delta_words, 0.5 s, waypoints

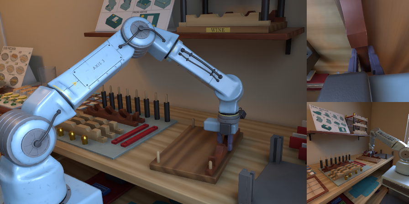R 219 453 900, 0 100 -1, -88 1 48, 21. Camera 492, -2 30 95, 100 6 0

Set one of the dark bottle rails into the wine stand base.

R left 15 down 1 near 18 cw 3 close 21
